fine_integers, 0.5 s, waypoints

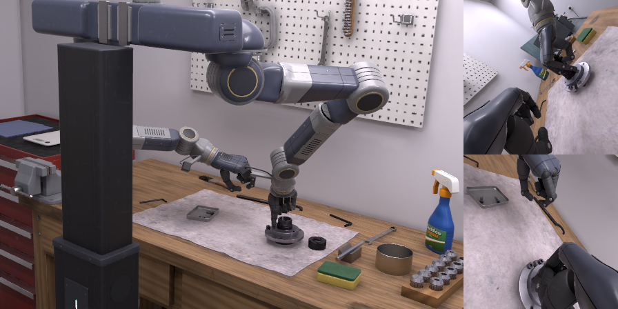R 426 -119 62, 1 1 -100, 85 52 2, 0, tips 21 44 80, 18 46 124, 6 43 74, -10 40 66, -22 39 60. L 502 39 102, 40 -32 -86, -15 90 -40, 9, tips 18 -30 106, 18 -64 108, 6 -44 74, -10 -40 66, -21 -39 60. Base. Camera -932 -957 677, 78 57 -26, 60 -80 4
42602,-11904,6238,15321,27337,204,0,2145,4377,8032,1752,4586,12383,582,4333,7420,-987,4033,6582,-2230,3894,5969,50177,3899,10153,-3186,26978,-5288,859,1807,-3014,10605,1781,-6369,10760,623,-4377,7436,-994,-3992,6592,-2104,-3887,5974,0,0,0

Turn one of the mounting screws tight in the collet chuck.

42302,-12026,6905,17120,26391,7,0,2146,4391,7993,1464,5805,12751,582,4334,7413,-984,3991,6628,-2218,3865,6023,50259,3849,10098,-3184,26988,-5286,850,1823,-3085,10606,1777,-6351,10748,617,-4309,7374,-1000,-4016,6506,-2075,-3882,5980,4,5,3
